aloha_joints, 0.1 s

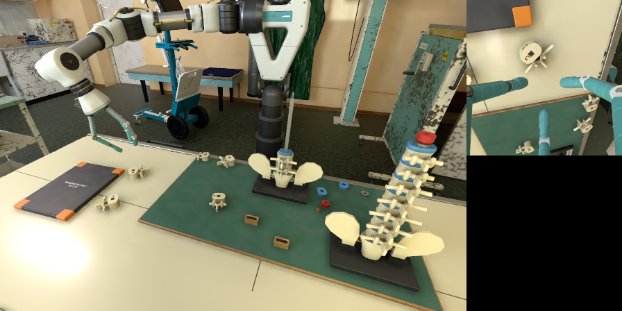R joints 88 63 -106 65 -67 86 31, 512 -411 875, -23 28 -93, -80 48 35, 52, tips 0 -33 200, 28 16 200, -28 17 200. Torso joints 368. Base. Camera 1051 187 1253, -80 -30 -52, -35 94 -1
[1.542, 1.093, -1.848, 1.135, -1.163, 1.499, 0.537, 0.30, 0.000, -0.033, 0.200, 0.028, 0.016, 0.200, -0.028, 0.017, 0.200, 0.368, 0.000, 0.000, 0.000]

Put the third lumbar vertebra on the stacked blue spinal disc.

[1.415, 1.007, -1.868, 0.932, -1.107, 1.452, 0.620, 0.30, 0.000, -0.033, 0.200, 0.028, 0.016, 0.200, -0.028, 0.017, 0.200, 0.368, 0.000, 0.000, 0.000]
